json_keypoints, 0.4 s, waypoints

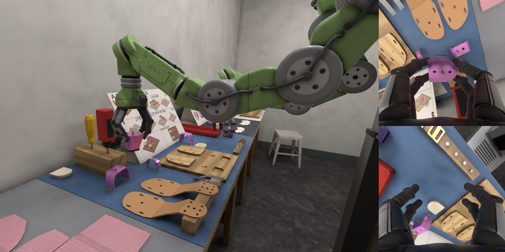R 427 -257 90, 0 0 -100, -68 73 0, 88, tips 18 -52 147, 18 52 147, -18 52 147, -18 -52 147. L 613 166 152, 0 0 -100, 47 88 0, 40, tips 19 27 146, 18 -29 146, -18 -29 146, -18 27 146. Base. Camera 209 630 347, 39 -88 -26, -91 -42 4
{"right": {"points": [426.8, -257.4, 209.6, 463.6, -296.8, 89.6, 389.6, -218.0, 89.7], "thumb": [18.5, -52.3, 146.9], "index": [18.4, 51.8, 146.7], "middle": [-18.4, 51.9, 146.8], "ring": [-18.4, -51.9, 146.7]}, "left": {"points": [612.0, 166.2, 272.1, 626.7, 192.5, 152.1, 598.3, 139.7, 152.0], "thumb": [18.8, 27.2, 146.0], "index": [18.4, -28.7, 145.9], "middle": [-18.4, -28.6, 145.9], "ring": [-18.4, 27.2, 145.7]}, "base": [0.0, 0.0, 0.000]}

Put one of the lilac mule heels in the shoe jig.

{"right": {"points": [426.5, -258.9, 209.4, 463.4, -298.1, 89.3, 389.3, -219.2, 89.5], "thumb": [18.5, -52.6, 146.9], "index": [18.4, 52.6, 146.7], "middle": [-18.4, 52.8, 146.8], "ring": [-18.4, -52.9, 146.6]}, "left": {"points": [611.4, 164.9, 273.1, 622.7, 184.7, 153.1, 601.3, 145.0, 153.0], "thumb": [18.6, 9.8, 140.1], "index": [18.4, -3.6, 137.6], "middle": [-18.4, -3.9, 137.8], "ring": [-18.4, 3.7, 137.8]}, "base": [-54.1, -88.2, 0.001]}
